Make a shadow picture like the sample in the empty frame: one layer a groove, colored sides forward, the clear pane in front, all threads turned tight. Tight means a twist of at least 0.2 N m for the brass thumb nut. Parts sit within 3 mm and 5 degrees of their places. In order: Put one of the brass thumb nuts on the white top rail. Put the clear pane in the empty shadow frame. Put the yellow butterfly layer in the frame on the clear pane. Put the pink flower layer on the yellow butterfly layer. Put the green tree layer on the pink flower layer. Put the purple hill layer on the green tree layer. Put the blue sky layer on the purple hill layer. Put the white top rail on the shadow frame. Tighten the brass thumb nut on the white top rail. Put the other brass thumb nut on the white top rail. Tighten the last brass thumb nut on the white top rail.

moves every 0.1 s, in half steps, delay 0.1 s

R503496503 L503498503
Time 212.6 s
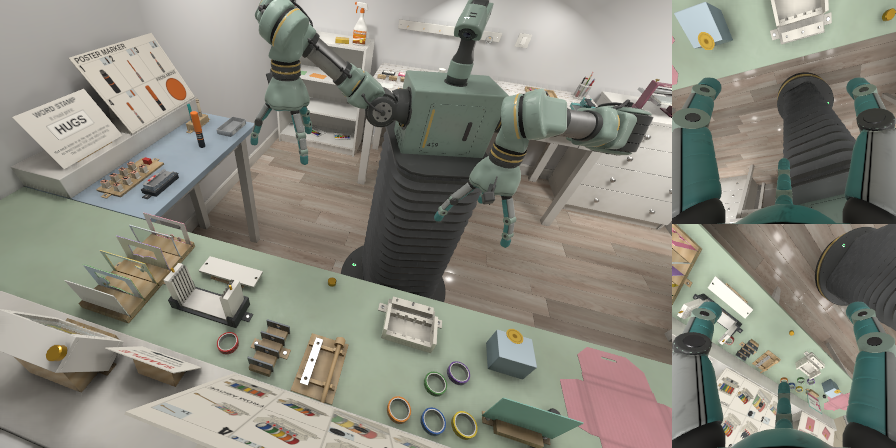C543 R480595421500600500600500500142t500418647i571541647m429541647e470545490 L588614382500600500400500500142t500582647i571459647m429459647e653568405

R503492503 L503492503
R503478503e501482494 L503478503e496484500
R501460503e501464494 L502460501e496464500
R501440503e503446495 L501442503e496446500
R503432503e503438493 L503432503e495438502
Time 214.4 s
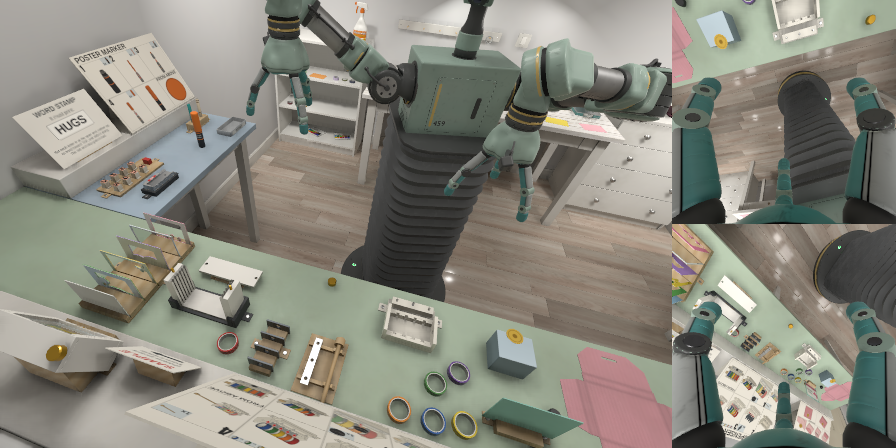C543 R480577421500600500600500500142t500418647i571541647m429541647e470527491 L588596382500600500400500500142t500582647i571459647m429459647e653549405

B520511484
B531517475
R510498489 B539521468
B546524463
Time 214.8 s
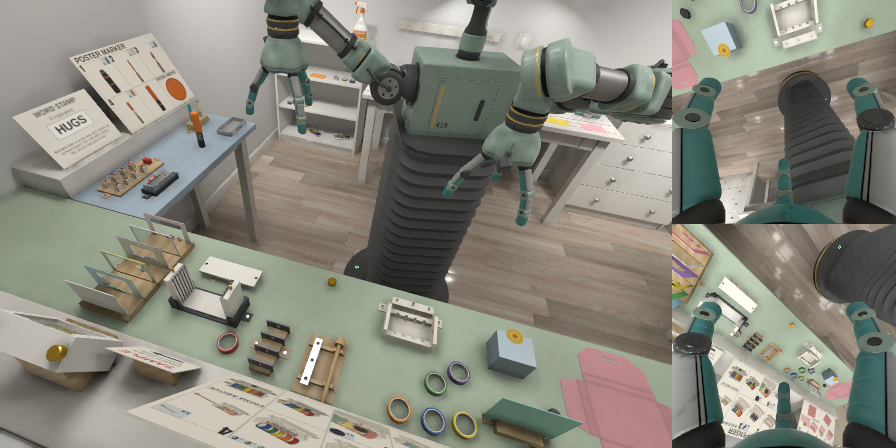C543 R481576419500600500600500494142t500418647i571541647m429541647e476526487 L586595375500600500400500506142t500582647i571459647m429459647e653550390

B550526460
B552527458
B551526458
B549525460
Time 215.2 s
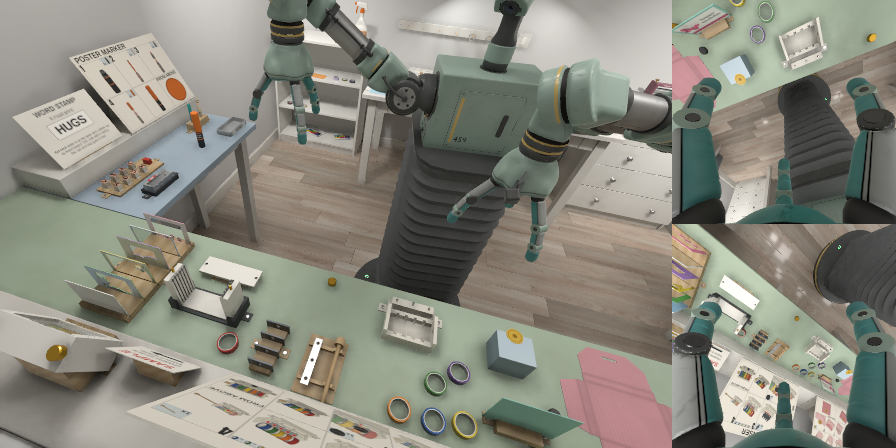C543 R483577410500600500598500483142t500418647i571541647m429541647e485527481 L582596354500600500401500517142t500582647i571459647m429459647e649549363

B543523465
B536519471
B527514478
B516509486
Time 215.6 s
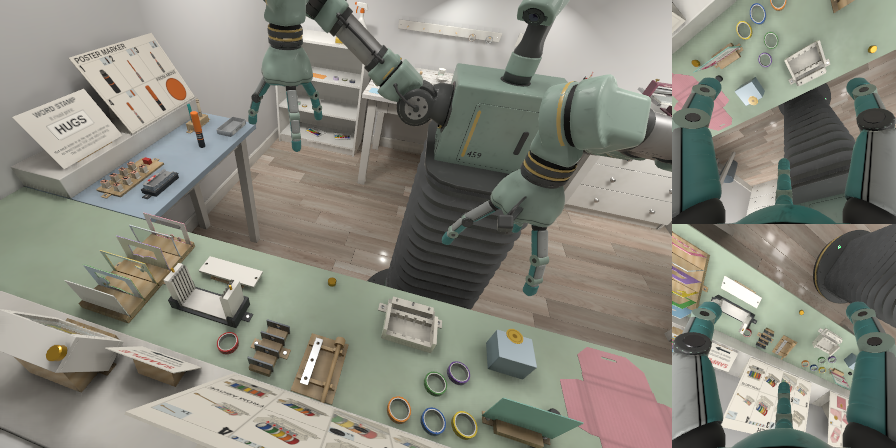C543 R483577405500600500596500473142t500418647i571541647m429541647e491527476 L576596339500600500404500527142t500582647i571459647m429459647e645549343

hold
hold
hold
hold
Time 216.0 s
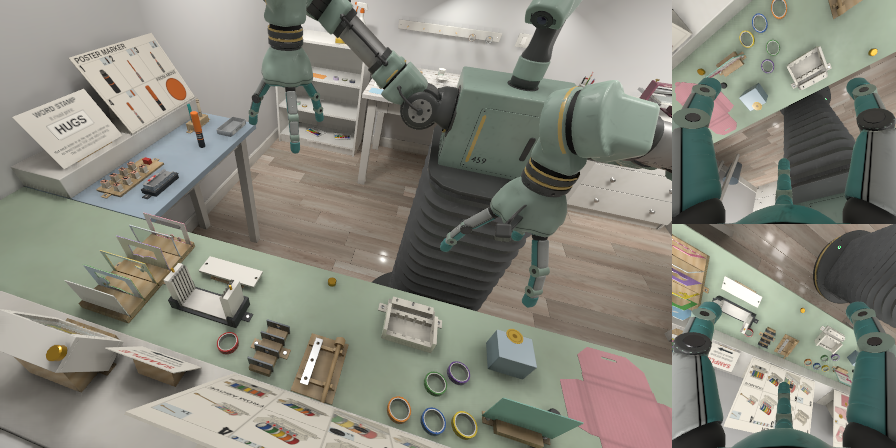C543 R483576406500600500596500472142t500418647i571541647m429541647e492527475 L575595338500600500404500528142t500582647i571459647m429459647e644549341

hold
hold
hold
hold
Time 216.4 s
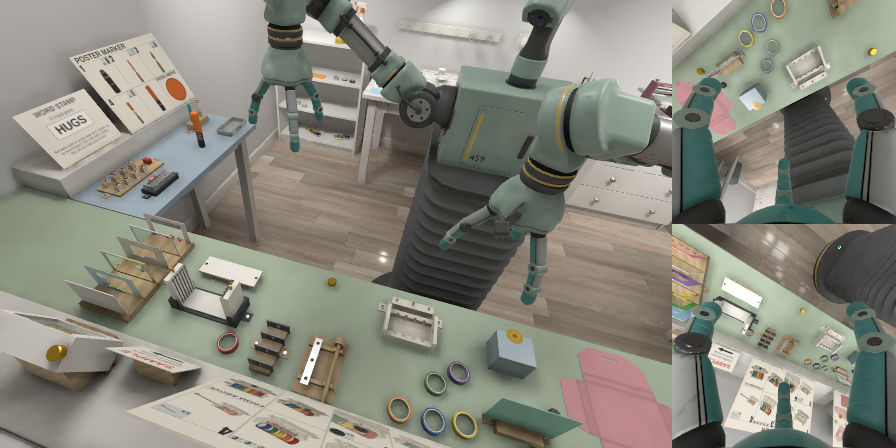C543 R483577404500600500596500472142t500418647i571541647m429541647e492527474 L575596337500600500404500528142t500582647i571459647m429459647e645550341

hold
hold
hold
hold
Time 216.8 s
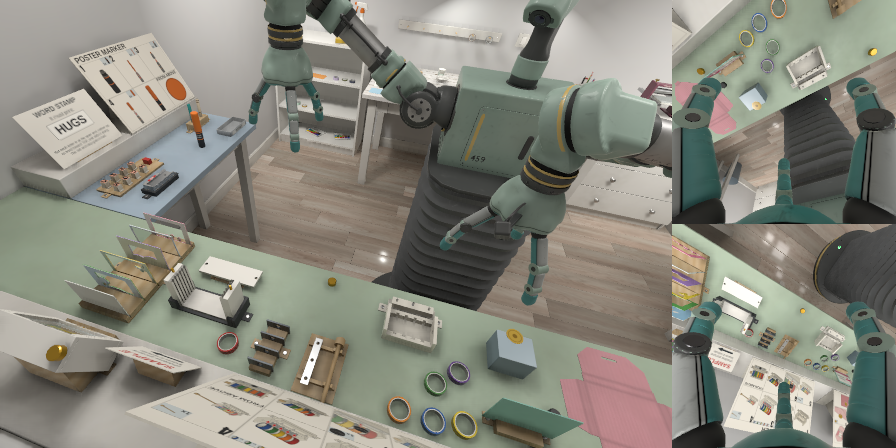C543 R483577405500600500596500472142t500418647i571541647m429541647e492527475 L575595338500600500404500528142t500582647i571459647m429459647e644549341

hold
Rt500502500i499499500m501499500 L519508487500480500500t500498500i498501500m502501500
Rt500510500i492495500m508495500 L534520474500456500500t500490500i491505500m509505500
Rt500512500i490494500m510494500 L558536452500422500500t500488500i490506500m510506500
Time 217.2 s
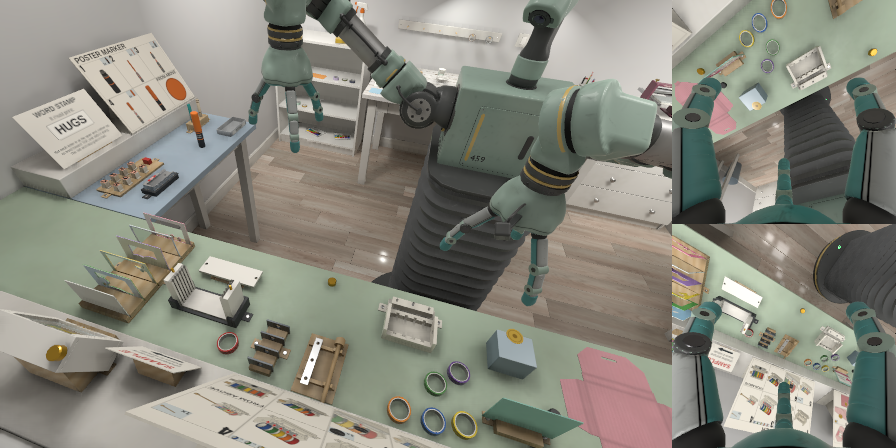C543 R483577405500600500596500472142t500419647i570540647m430540647e492527475 L576596336500600500403500524142t500581647i570460647m430460647e646551340

Rt500511500i491495500m509495500 L577550434500398500500t500489500i490506500m510506500
Rt500507499i491495499m509495499 L590560420500380500500t500492500i491505500m509505500
Rt500506500i491495500m509495500 L597564415500374500500t500494500i490506500m510506500e581574472
Rt500505500i491495500m509495500 L598566413500370500500t500495500i490506500m510506500
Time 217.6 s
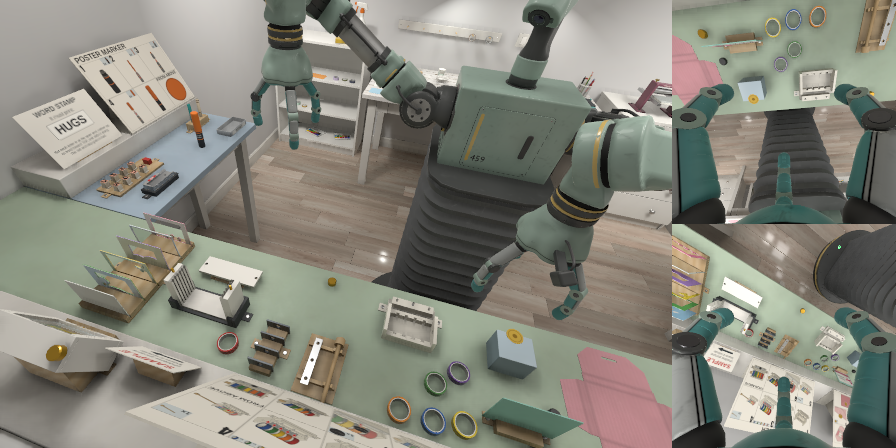C543 R483577405500600500596500472117t500433647i557533647m443533647e492527475 L587604326500600500405500469117t500567647i557467647m443467647e658559336

Rt500506500i490494500m510494500 L597568415500370500500t500495500i490505500m510505500
Rt500507500i490494500m510494500 L597568415498370499500t500493500i490506500m510506500
Rt500508500i490494500m510494500 L598566413498370499500t500492500i490506500m510506500
Rt500508500i490494500m510494500 L599566414498370499500t500492500i490506500m510506500
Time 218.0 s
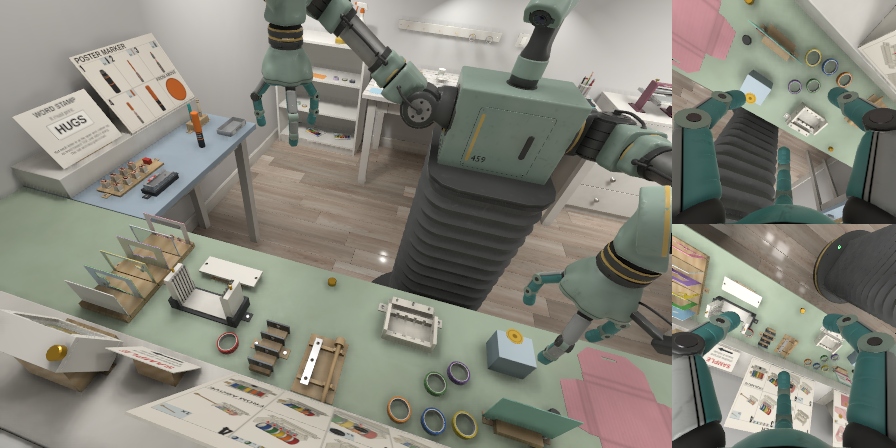C543 R483577405500600500596500472095t500440647i546526647m454526647e492527475 L603616312500600500449500414094t500560647i545474647m455474647e670571333

Rt500508500i490494500m510494500 L600566412500370500500t500492500i490506500m510506500
Rt500508500i490494500m510494500 L600568412500370500500t500491500i490506500m511506500
Rt500508500i489494500m511494500 L598570413500370500500t500491500i489506500m511506500
Rt500511500i489494500m511494500 L595572414500370500500t500489500i491505500m509505500e526568505
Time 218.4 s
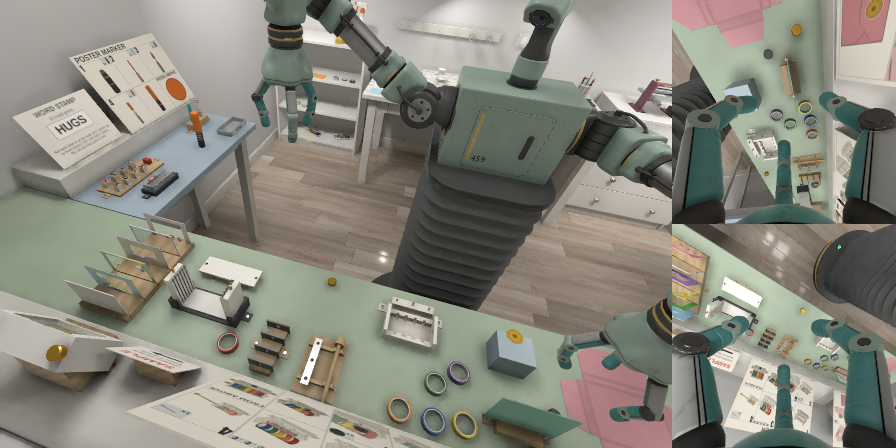C543 R483577405500600500596500472071t500450647i535520647m465520647e492527475 L618627297499600500520501402069t500549647i534481647m466481647e679580333

Rt500512500i489494500m511494500 L592578419498376499500t500488500i495503500m505503500
Rt500512500i489494500m511494500 L577596434499410497500t500488500i497502500m503502500
Rt500512500i495497500m505497500 L559614453499448497500t500497499i498501499m502501499e500560504
Rt500512500i495497500m505497500 L535632472t500493498i489506496m511506496
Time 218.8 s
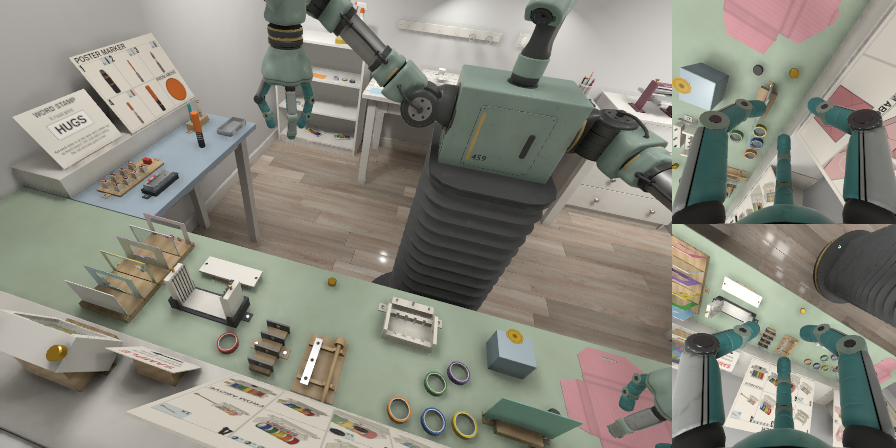C543 R483577405500600500596500472043t500464647i522513647m478513647e492527475 L632640284500600500573500432049t500536647i527484647m473485647e681591334

Rt500512500i497498500m503498500 L519638487t500496500i499500500m501500500
Rt500503499i494496498m506496498 L508638497t500495499i495503499m505503499
Rt500510496i484491493m516491493 L504630502t500489497i490506496m510506496
Rt500502499i498499499m502499499 L501608503t500499500i501500500m499500500
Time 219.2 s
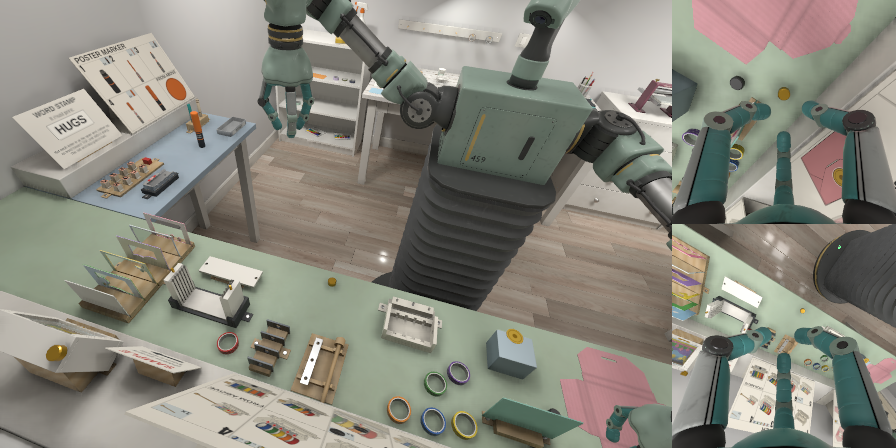C543 R483577405500600500596500472028t500475646i518510646m482510646e492527475 L635663282500600501577500436038t500531646i522487646m478487646e680603336

Rt500509497i492496496m508496496 L501580503i506497502m494497502
Rt500498502i508505503m492505503 L501548503t500504502
Rt500499501i501501501m499501501 L501524503
Rt500498502i507504503m493504503
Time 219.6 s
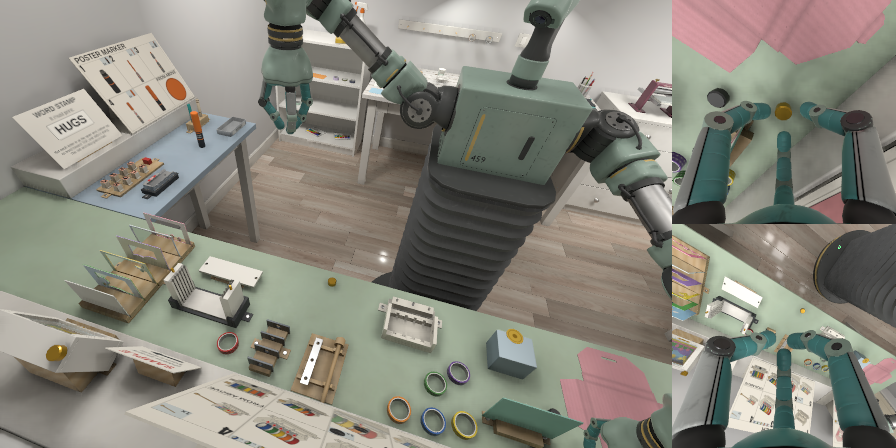C543 R483577405500600500596500472017t500480645i513508644m487508644e492527475 L635676282500600500577500436042t500530646i525486647m475486647e678609337

hold
Rt500500501 L504498502
hold
hold
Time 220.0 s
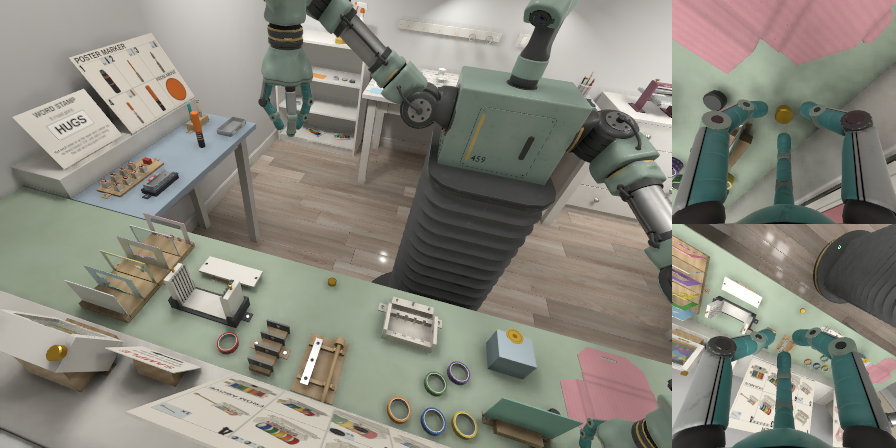C543 R483577405500600500596500472026t500479647i518510646m482510646e492527475 L635677282500600500577500436043t500530646i526485647m474485647e678609338

hold
hold
R505494504 L505496504
R506494505 L505494504
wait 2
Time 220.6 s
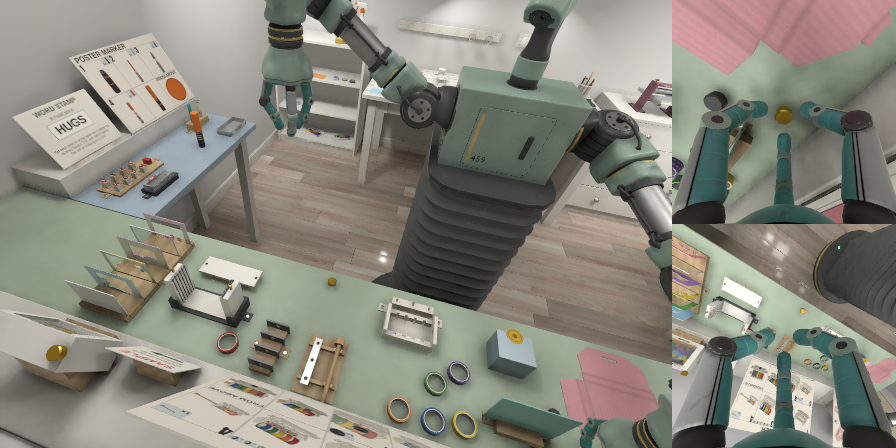C543 R483576405500600500596500472026t500479647i518510646m482510646e492527475 L635676282500600500577500436043t500530646i526485647m474485647e678609338

hold
hold
L500510500t500496500i495503500m505503500
L498520499
L496528500t500496501
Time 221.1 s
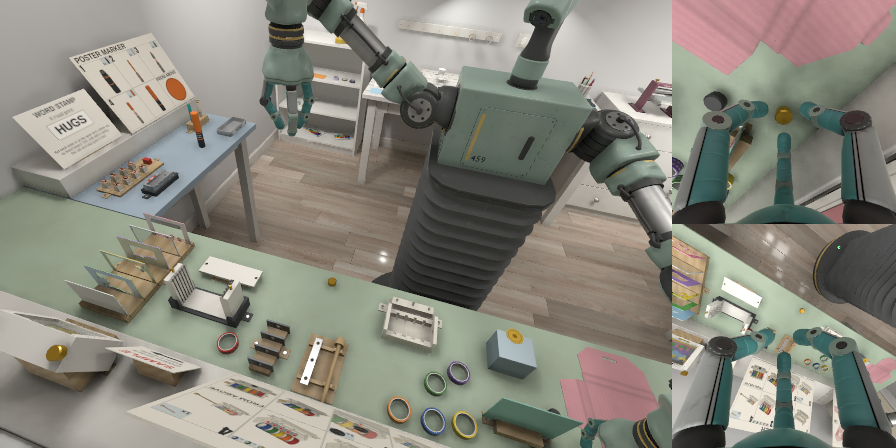C543 R483576405500600500596500472026t500479647i518510646m482510646e492527475 L635678282500600500577500436037t500527646i523487647m477487647e677609338

L496528500t500496501i495503500m505503500
L497520501t500495500i495503500m505503500
Lt500494500i495503500m505503500
Lt500494500i495503500m505503500
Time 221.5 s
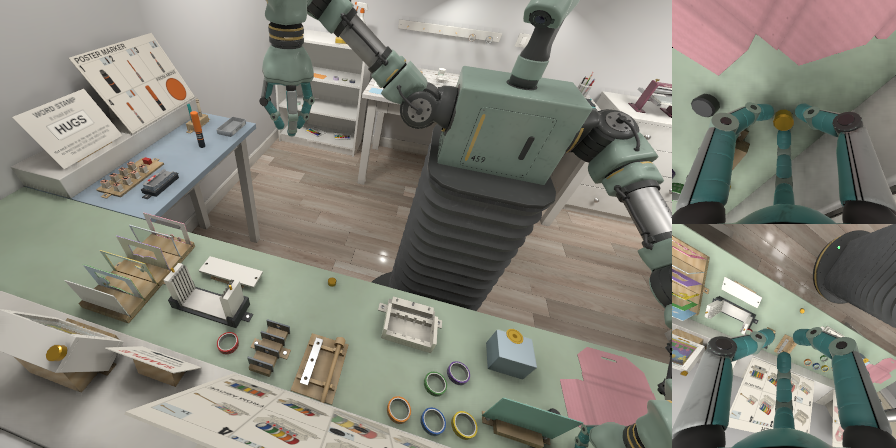C543 R483576405500600500596500472026t500479647i518510646m482510646e492527475 L634682282500600500577500436025t500522647i518490647m482490647e675611338

Lt500495500i495503500m505503500
Lt500494500i499500500m501500500
Lt500496498i494503497m506503497
Lt500491495i488506493m512507493
L502494501t500488493i482511489m518511489
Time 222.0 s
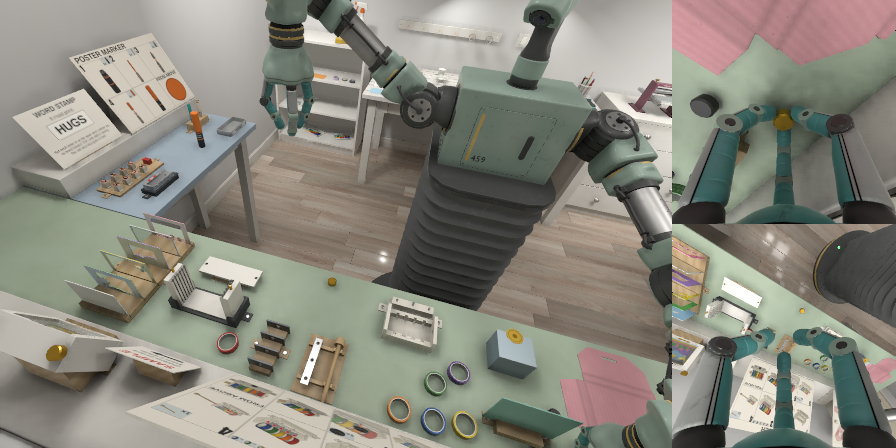C543 R483576405500600500596500472026t500479647i518510646m482510646e492527475 L634682282500600500577500436020t500518647i516491647m484491647e675611338

L502476501t500487494m518510490
L502452501
L504418502i483509491
L503392503
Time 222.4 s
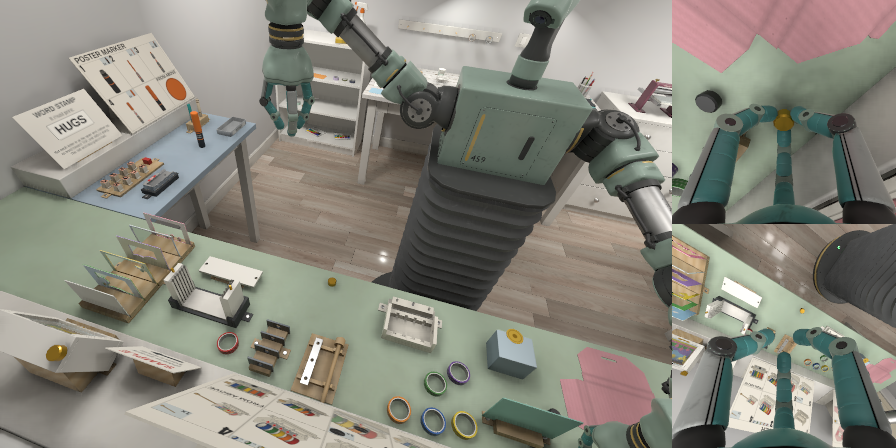C543 R483576405500600500596500472026t500479647i518510646m482510646e492527475 L634676281500600500577500436019t500517646i515492646m485491647e677608337

L503372503
L504364506
L509364519
L515374540e543440498
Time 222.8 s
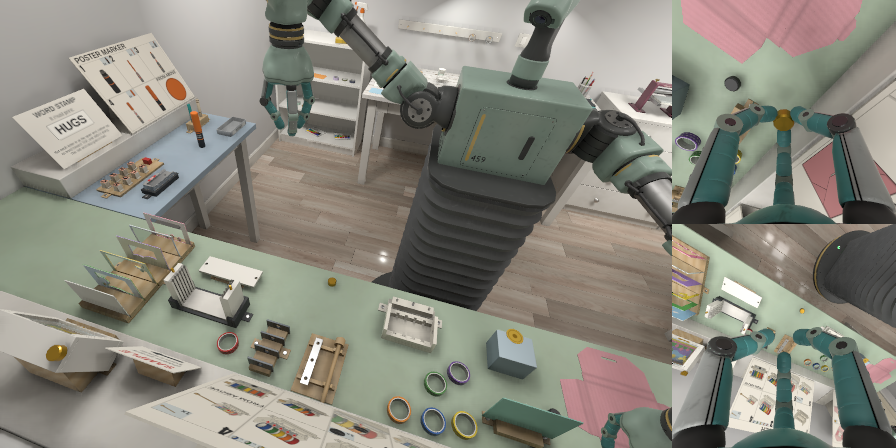C543 R483576405500600500596500472026t500479647i518510646m482510646e492527475 L634655282500600500577500436019t500517646i515491646m484491647e681597335

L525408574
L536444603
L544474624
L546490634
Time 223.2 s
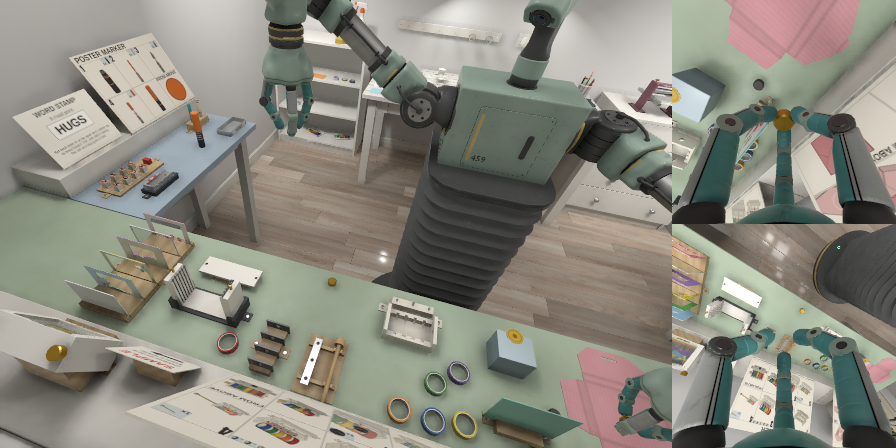C543 R483576405500600500596500472026t500479647i518510646m482510646e492527475 L639644295500600499577499436019t500517646i515491646m484491647e695593338

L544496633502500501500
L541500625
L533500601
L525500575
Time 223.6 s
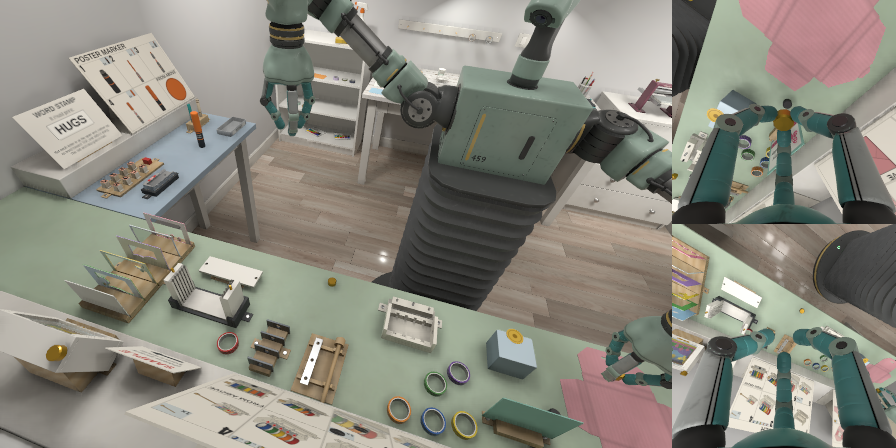C543 R483576405500600500596500472026t500479647i518510646m482510646e492527475 L645643315500600499577499436003t500511644i508496643m492495643e709595344

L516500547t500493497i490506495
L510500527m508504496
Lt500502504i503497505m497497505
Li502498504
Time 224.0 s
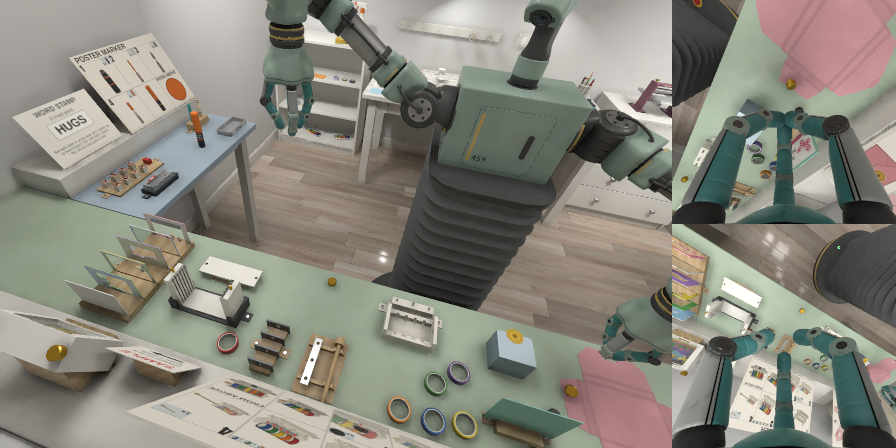C543 R483576405500600500596500472026t500479647i518510646m482510646e492527475 L647644321500600500577500436000t500509644i506497643m494497643e712596346

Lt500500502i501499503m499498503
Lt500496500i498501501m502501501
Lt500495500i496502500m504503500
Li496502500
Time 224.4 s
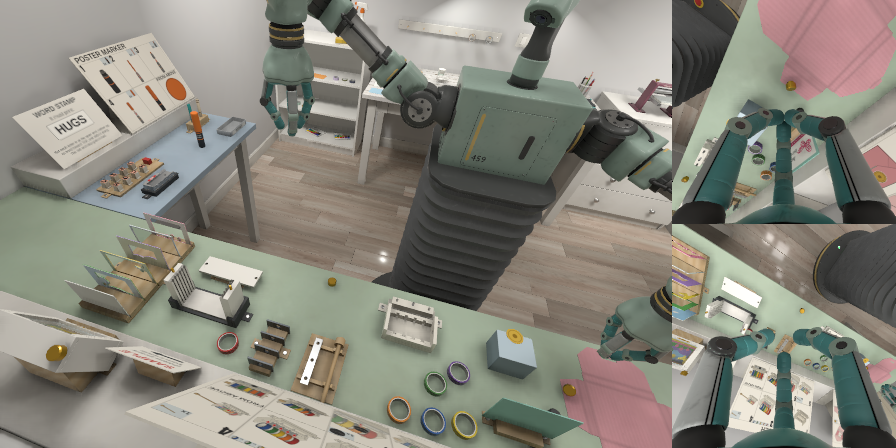C543 R483576405500600500596500472026t500479647i518510646m482510646e492527475 L647644321500600500577500436001t500508647i507496647m493495647e712596346

Lt500497499i496502498m504502498
L502500501500502500500t500496498i494503497m505503497
L500512496500522500500t500501499i500500498m500500498
L496528489500548500500t500513500i510494500m490494500
L492544483500586500500t500516500i518490500m482490500
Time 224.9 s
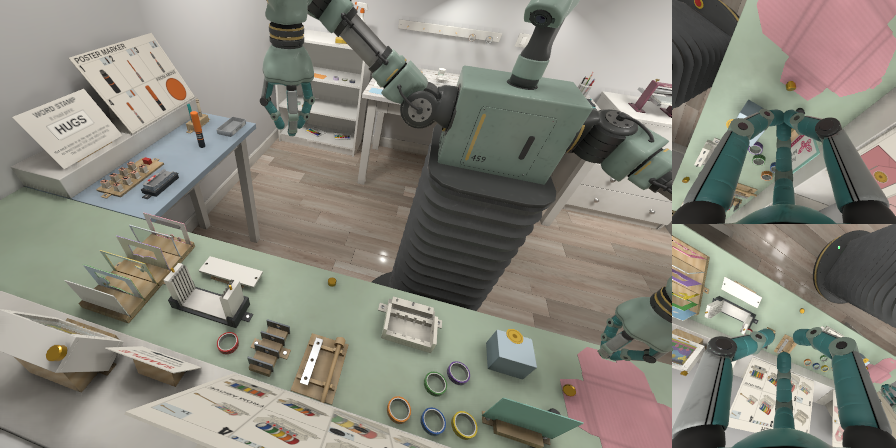C543 R483576405500600500596500472026t500479647i518510646m482510646e492527475 L647645321500600500573500432001t500508647i507496647m493496647e712596345

L492554479500616500500t500520500i518490500m482490500
L492558479499638502500
L493560481499648502500
L494562484499652502500
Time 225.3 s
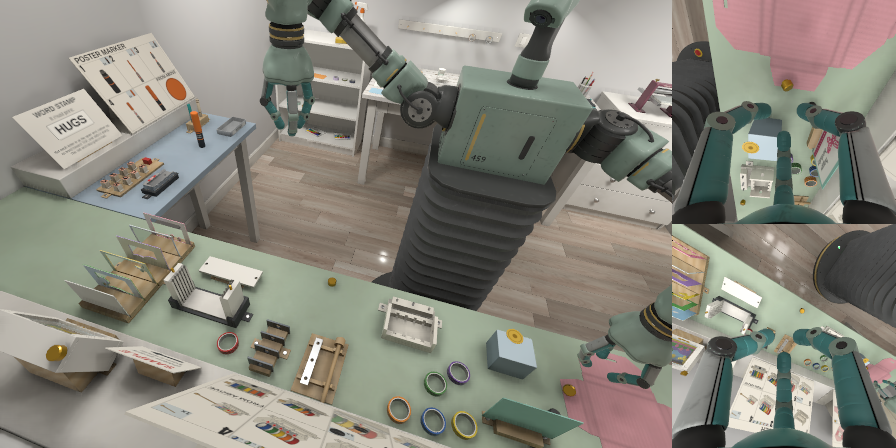C543 R483576405500600500596500472026t500479647i518510646m482510646e492527475 L645654317500600500519500402041t500529647i524486646m475486646e710596345

L496562489499654502500
L499564493500654500500
L502564496499650502500
L503558499499612502500
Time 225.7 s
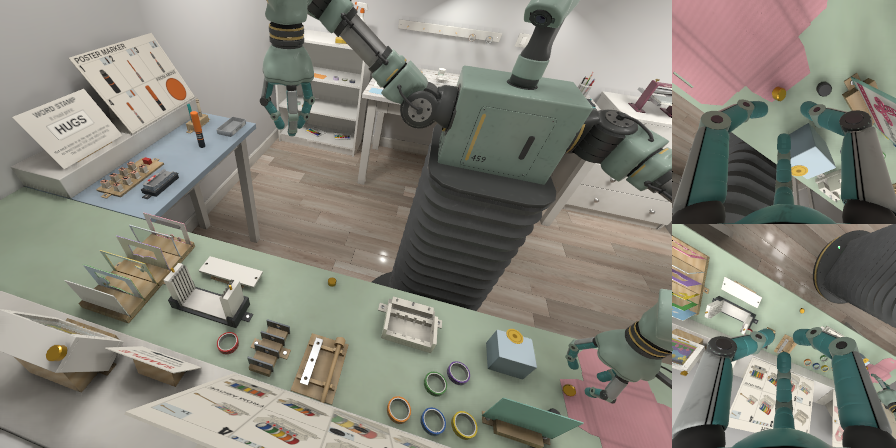C543 R483576405500600500596500472026t500479647i518510646m482510646e492527475 L644664315500600501439501421044t500530647i526485646m474485646e708596344

L502548501
L501534503497526501500
L501520503
hold
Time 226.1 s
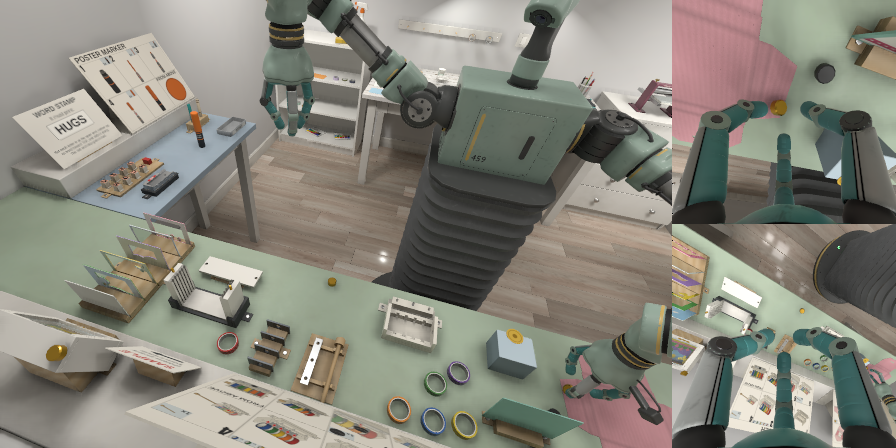C543 R483576405500600500596500472026t500479647i518510646m482510646e492527475 L644672315500600500413500450044t500530647i526485646m474485646e707598344

L501502503500500500500
hold
hold
L502498501
hold
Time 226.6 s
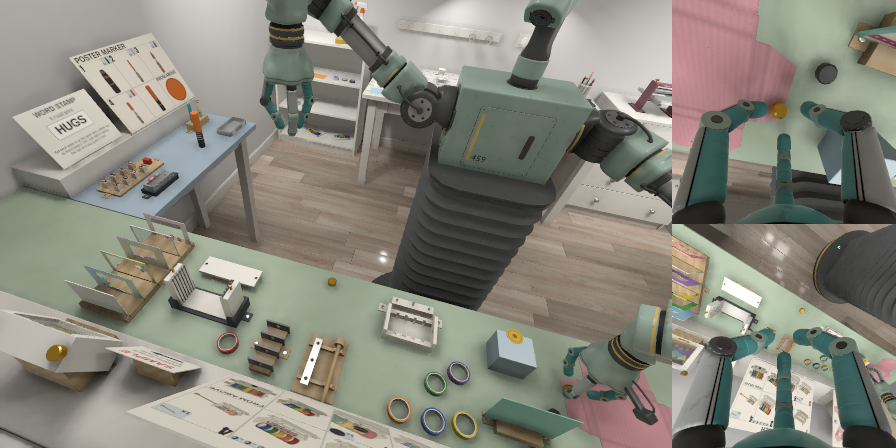C543 R483576405500600500596500472026t500479647i518510646m482510646e492527475 L644673315500600500413500450044t500530647i526485646m474485646e707599344

L502500501498500504500
L504504502492500512500
L505510503487498523500
L506512505485498528500
L508514506484498530500
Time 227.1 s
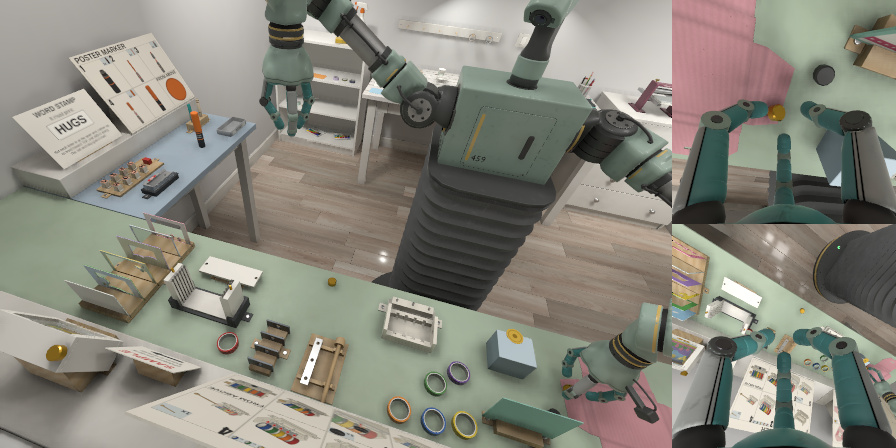C543 R483576405500600500596500472026t500479647i518510646m482510646e492527475 L644674315491599495414490450044t500530647i526485646m474485646e712601347

L506514505482498529500
L506514505482498529500
L505514504481498531500
L505512503486500526500
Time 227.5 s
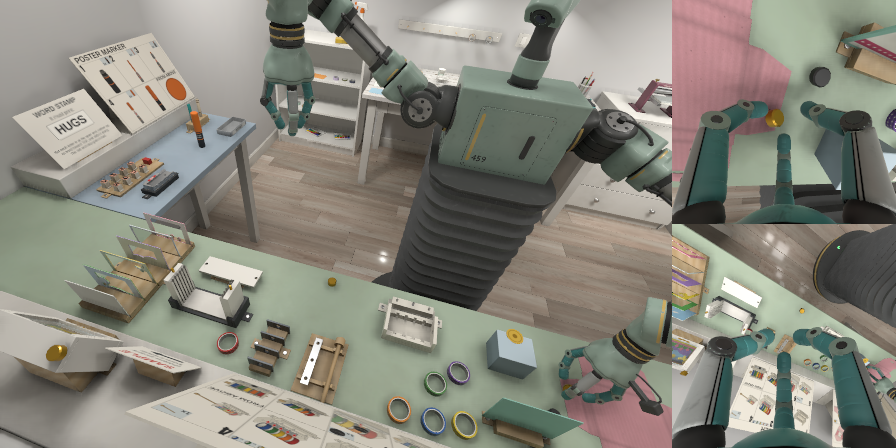C543 R483576405500600500596500472026t500479647i518510646m482510646e492527475 L645677315475596485418471451044t500530647i526485646m474485646e721605354

L504512502490500517500
L504510502
L501510503
L501510503499500502500
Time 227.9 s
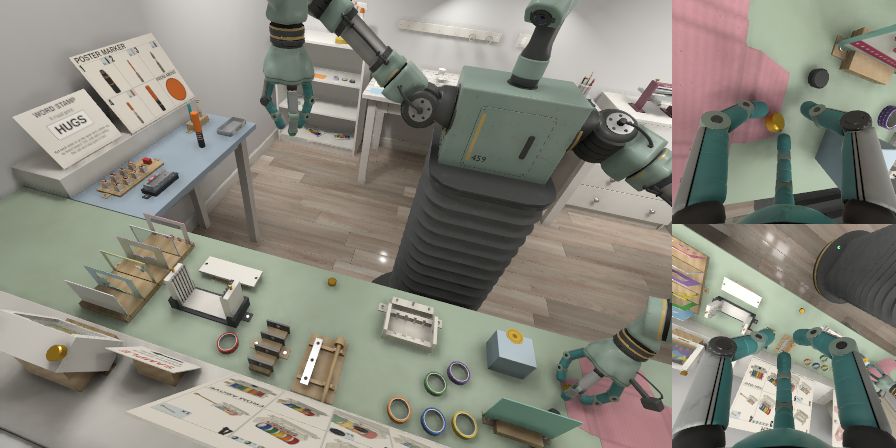C543 R483576405500600500596500472026t500479647i518510646m482510646e492527475 L645679315468593481420463453044t500530647i526485646m474485646e724607358

L501508503
L501506503
L502504501
hold
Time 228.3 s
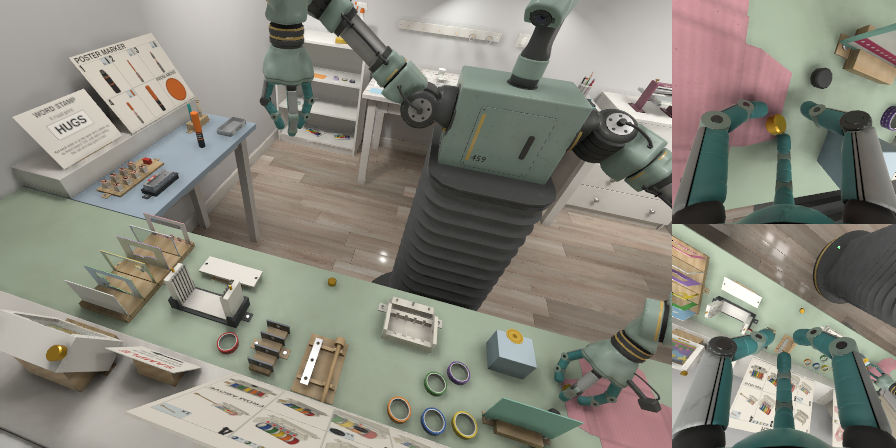C543 R483576405500600500596500472026t500479647i518510646m482510646e492527475 L645681315468593481420463453044t500530647i526485646m474485646e724608358

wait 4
L499500502i501499501
L497500501
L502498501
L499498502
hold
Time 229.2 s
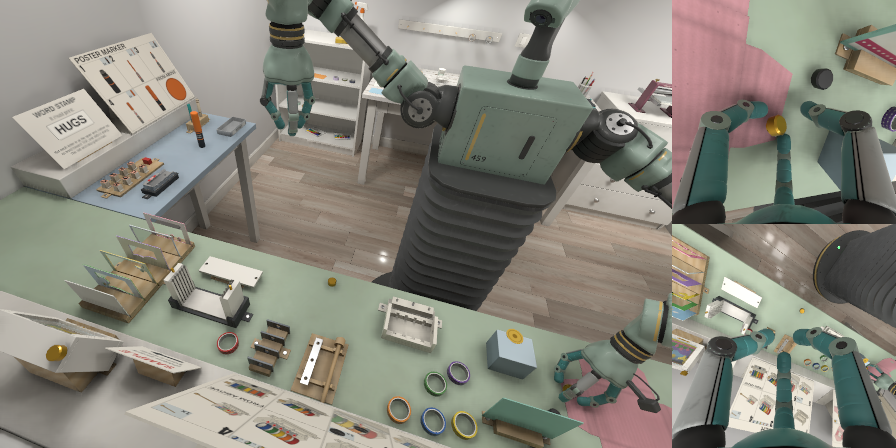C543 R483576405500600500596500472026t500479647i518510646m482510646e492527475 L645681315468593481420463453044t500530647i526485647m474485646e724608358

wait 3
Lt500499500i500500501
Lt500495500i496503500m504502500
L500498500
Lt500495500i495503500
Lt500495500i495503500m504502500
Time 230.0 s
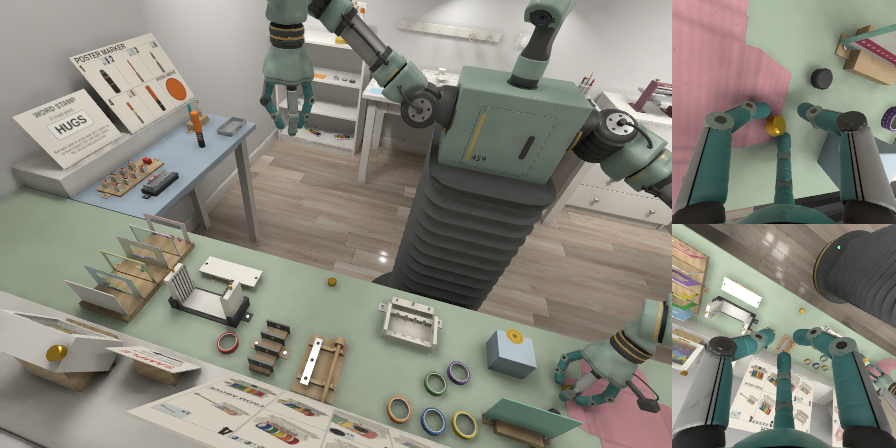C543 R483576405500600500596500472026t500479647i518510646m482510646e492527475 L644681315468593481420463453035t500525647i522488647m477487646e724608358

Lt500495500i495502500m504502500
L501496503t500495500i495503500
Lt500495500i495503500m504502500
Lt500495500i499500500m499500500
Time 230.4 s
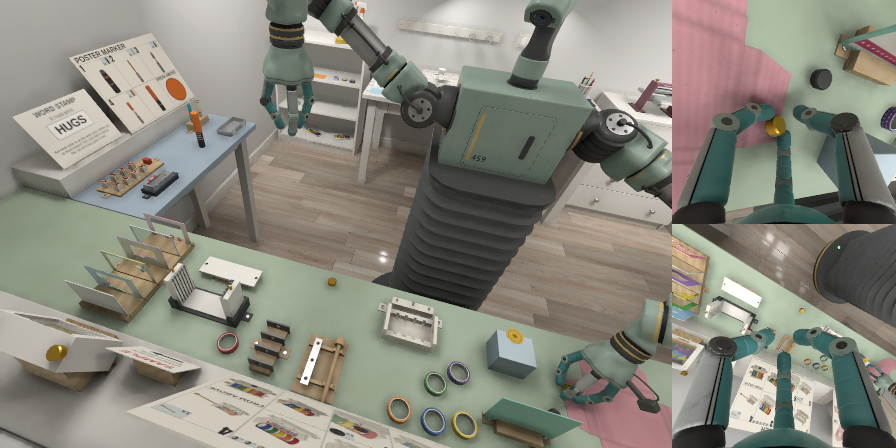C543 R483576405500600500596500472026t500479647i518510646m482510646e492527475 L644681315468593481420463453026t500519647i518490647m480488647e724608358

Lt500495500
Lt500495500i500499499
Lt500495500
Lt500495500m501500500
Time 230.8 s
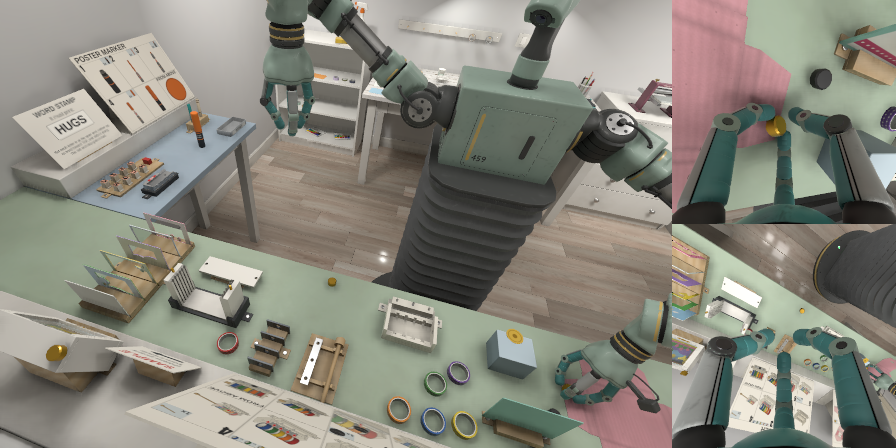C543 R483576405500600500596500472026t500479647i518510646m482510646e492527475 L644681315468593481420463453023t500513647i518490647m478488647e724608358

Lt500495500
Lt500495500
Lt500495500
Lt500499499i497501499m503501499
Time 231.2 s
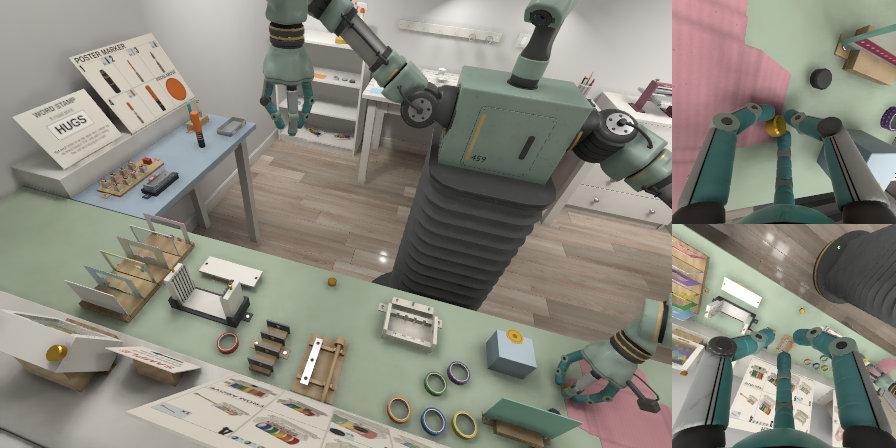C543 R483576405500600500596500472026t500479647i518510646m482510646e492527475 L644681315468593481420463453019t500507647i518490647m479488647e724608358

Lt500497497i493504497m507504497
Lt500495496i489506495m511506495
Lt500494496i488506494m512506495
Li489505495
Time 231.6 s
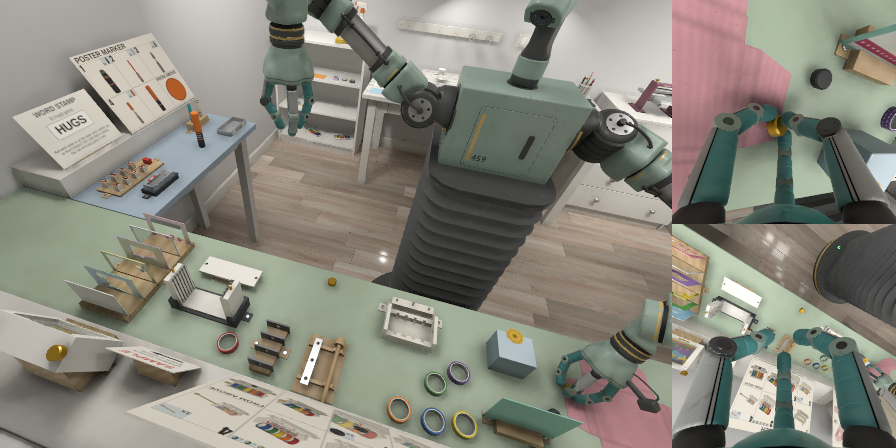C543 R483576405500600500596500472026t500479647i518510646m482510646e492527475 L644681315468593481420463453014t500505644i517492646m481490646e724608358

hold
Lt500496498i489504495
Lm510504496
hold
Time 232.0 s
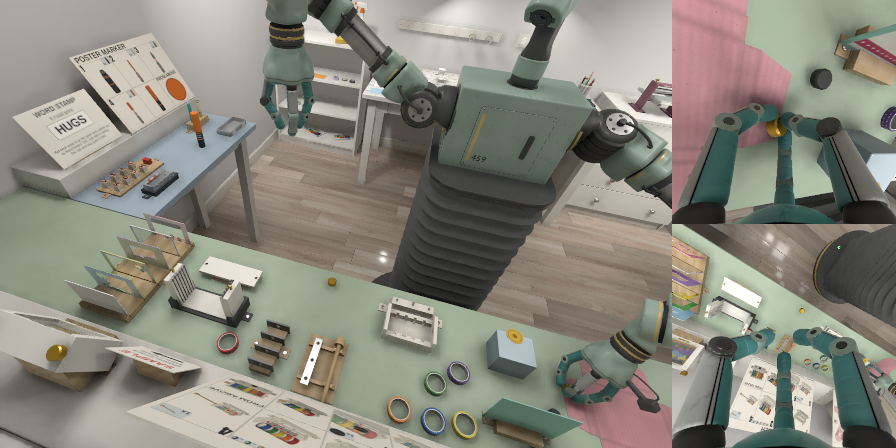C543 R483576405500600500596500472026t500479647i518510646m482510646e492527475 L644681315468593481420463453013t500505644i517492646m481490646e724608358

L501486503
L502466505
L505456509499506506500
L507462514497516516500i489503495
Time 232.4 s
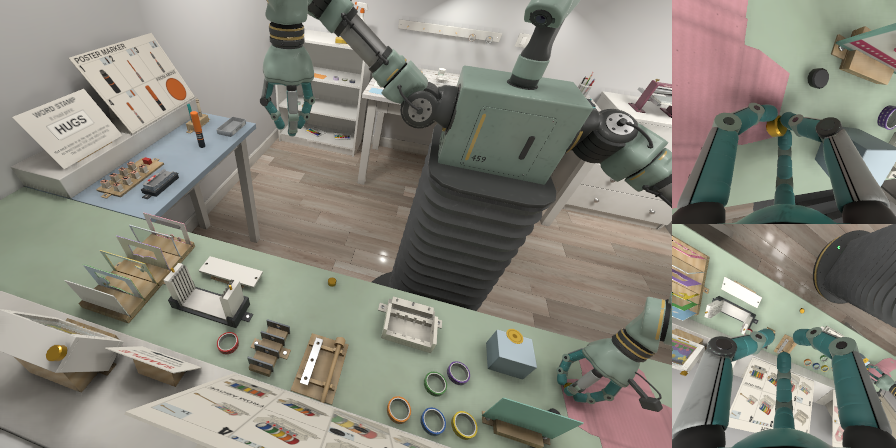C543 R483576405500600500596500472026t500479647i518510646m482510646e492527475 L644677316467593481420462453013t500505644i517492646m481490646e725607358

L510478522497526525500
L512490527496532533500
L513496530495534535500
L514498531494534537500
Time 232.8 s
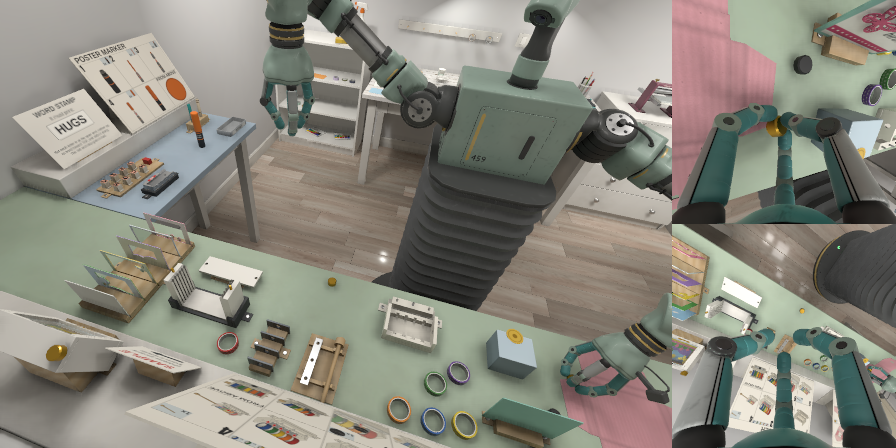C543 R483576405500600500596500472026t500479647i518510646m482510646e492527475 L645674320451586486421449467013t500504644i516492646m481490646e732606364

L513498528492534536500m511504496
L512498527493534539500
L512500527494534537500
L511500529493534539500
